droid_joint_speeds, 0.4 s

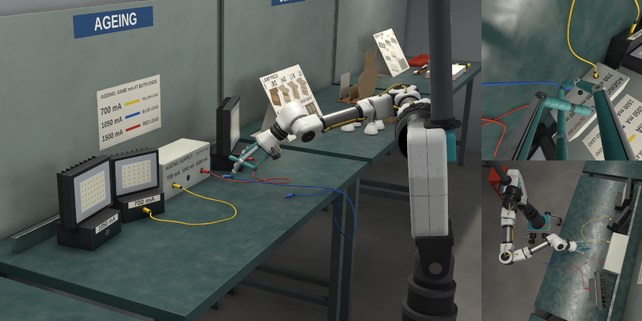R joints 72 88 -79 121 54 -43 42, 642 -449 66, 67 7 -74, 73 7 67, 33, tips 0 53 154, 8 1 199, -8 3 199. Torso joints 256. Base. Camera 127 1679 811, 22 -93 -30, -97 -23 1

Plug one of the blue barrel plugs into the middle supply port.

[0.24, -0.54, -0.19, -0.30, -0.36, -0.55, 0.73, 0.75, 0.000, 0.000, 0.000, 0.000, 0.000, 0.000, 0.000, 0.000, 0.000, -0.002, 0.000, 0.000, 0.000]
